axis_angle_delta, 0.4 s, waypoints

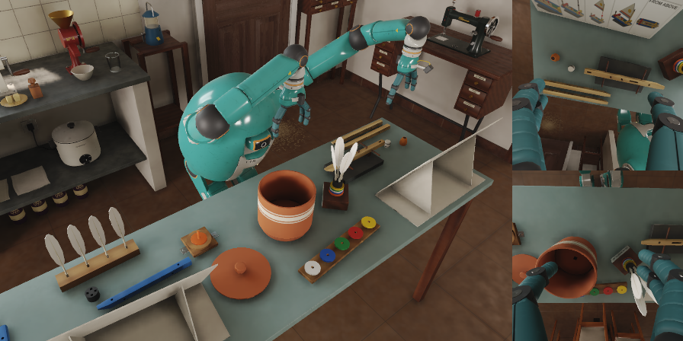R 360 -79 308, -2 2 -100, 10 100 1, 104, tips 0 -61 146, 12 60 147, -12 60 147. L 505 352 318, -1 0 -100, 0 -100 0, 126, tips 0 75 145, 12 -74 147, -12 -74 147. Base. Camera 1031 -908 1007, -54 54 -64, 71 71 0

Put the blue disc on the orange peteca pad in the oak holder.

right position: 8.1 -5.0 -3.6; rotation: 0.01 0.11 -0.99 8.1; gripper: 7.8; thumb: 0.0 1.0 0.0; index: 0.0 -1.9 0.0; middle: 0.0 -1.9 0.0
left position: 0.0 0.0 0.0
base: 0.0 0.0 0.0
